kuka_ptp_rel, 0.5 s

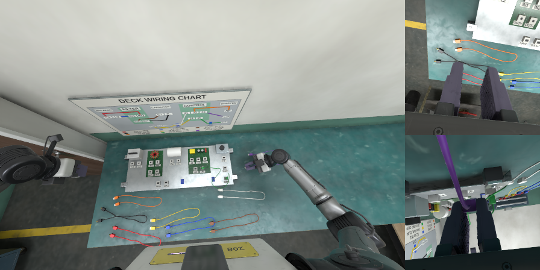R joints -5 46 -25 95 92 -69 83, 308 -270 76, -13 75 -65, -98 -18 0, 13. L joints 57 97 -75 132 81 -74 36, 300 450 337, 0 0 -100, 0 -100 0, 24. Torso joints 609. Base. Head -4 69. Camera 216 -4 852, 36 -2 -93, -6 -100 0

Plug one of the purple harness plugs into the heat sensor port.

R: PTP_REL {A1 9.67, A2 1.87, A3 -11.88, A4 24.42, A5 -33.69, A6 -13.90, A7 30.94}
R: GRIP(0.4)
L: PTP_REL {A1 0.07, A2 0.05, A3 0.10, A4 0.02, A5 0.12, A6 -0.12, A7 -0.05}
SET_torso({t1 -0.9})
